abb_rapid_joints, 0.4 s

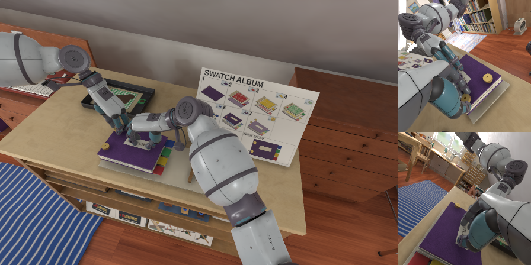R joints 88 37 -59 95 107 -66 -54, 695 2 99, -4 28 -96, -13 95 28, 25, tips 22 35 153, 30 81 154, 6 81 154. L joints 115 46 -95 93 119 -61 -62, 721 128 94, 1 0 -100, 14 99 0, 15, tips 21 -39 153, 33 -76 155, 8 -73 154. Torso joints 406. Base. Camera 369 -301 672, 61 19 -77, 37 -92 7
T_ROB_R: MoveAbsJ [87.6,36.8,-59.4,94.8,106.7,-66.4,-53.8], vmax, fine, tool0;
T_ROB_R: g_MoveTo 25.5;
T_ROB_R: Set_thumb [21.7,35.2,153.5];
T_ROB_R: Set_index [29.7,81.0,154.4];
T_ROB_R: Set_middle [5.5,81.2,154.1];
T_ROB_L: MoveAbsJ [115.4,46.4,-94.7,93.0,118.5,-61.1,-61.7], vmax, fine, tool0;
T_ROB_L: g_MoveTo 15.1;
T_ROB_L: Set_thumb [20.9,-39.1,152.7];
T_ROB_L: Set_index [33.3,-75.7,155.0];
T_ROB_L: Set_middle [8.3,-73.4,153.7];
Set_torso [405.6];
Set_base [0.0,0.0,0.0];

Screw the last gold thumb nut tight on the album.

T_ROB_R: MoveAbsJ [87.4,36.8,-59.3,94.8,106.8,-66.3,-54.0], vmax, fine, tool0;
T_ROB_R: g_MoveTo 29.5;
T_ROB_R: Set_thumb [22.2,31.1,153.8];
T_ROB_R: Set_index [29.7,81.6,154.7];
T_ROB_R: Set_middle [5.5,81.7,154.4];
T_ROB_L: MoveAbsJ [115.2,34.5,-93.6,78.6,123.2,-91.8,-103.6], vmax, fine, tool0;
T_ROB_L: g_MoveTo 0.0;
T_ROB_L: Set_thumb [20.8,-49.1,150.2];
T_ROB_L: Set_index [32.4,-69.3,152.9];
T_ROB_L: Set_middle [8.3,-70.5,152.6];
Set_torso [404.5];
